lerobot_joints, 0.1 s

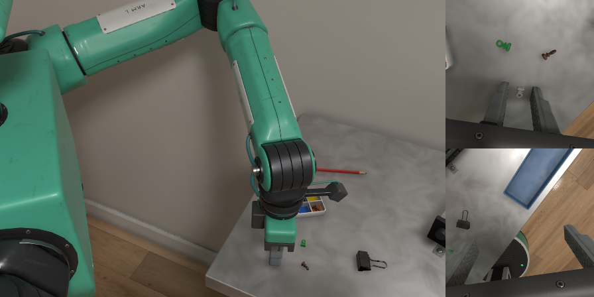R joints 116 49 -103 90 -73 97 -140, 617 -317 210, 0 0 -100, 0 -100 0, 110. L joints 103 6 -106 106 -81 72 -106, 446 -82 13, 0 0 -100, -38 -93 0, 28. Torso joints 549. Camera 205 -517 692, 24 71 -66, 95 -32 0
{"right_j1.pos": 116.5, "right_j2.pos": 48.8, "right_j3.pos": -102.9, "right_j4.pos": 90.0, "right_j5.pos": -72.8, "right_j6.pos": 97.2, "right_j7.pos": -139.6, "right_grip.pos": 100, "left_j1.pos": 103.0, "left_j2.pos": 6.1, "left_j3.pos": -106.5, "left_j4.pos": 105.7, "left_j5.pos": -81.4, "left_j6.pos": 72.0, "left_j7.pos": -105.8, "left_grip.pos": 26, "t1.pos": 548.6}

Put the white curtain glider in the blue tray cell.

{"right_j1.pos": 116.5, "right_j2.pos": 48.8, "right_j3.pos": -102.9, "right_j4.pos": 90.0, "right_j5.pos": -72.8, "right_j6.pos": 97.2, "right_j7.pos": -139.7, "right_grip.pos": 100, "left_j1.pos": 103.0, "left_j2.pos": 6.0, "left_j3.pos": -106.4, "left_j4.pos": 105.5, "left_j5.pos": -81.3, "left_j6.pos": 72.1, "left_j7.pos": -105.9, "left_grip.pos": 0, "t1.pos": 548.6}
